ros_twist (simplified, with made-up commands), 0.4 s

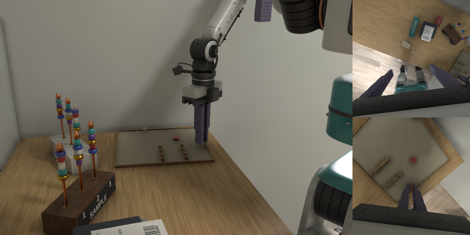R 93 -495 34, 0 0 -100, -99 -14 0, 12. L 370 -52 403, 0 0 -100, 0 -100 0, 128. Base. Camera 770 158 416, -63 -71 -32, -75 66 0

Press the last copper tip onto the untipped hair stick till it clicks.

right_twist: {linear: {x: 0.104, y: -0.043, z: 0.144}, angular: {x: 0.00, y: 0.00, z: -0.04}}
right_gripper: {position: 0.000}
left_twist: {linear: {x: 0.000, y: 0.000, z: 0.000}, angular: {x: 0.00, y: 0.00, z: 0.00}}
left_gripper: {position: 0.128}
cmd_vel: {linear: {x: 0.000, y: 0.000}, angular: {z: 0.000}}
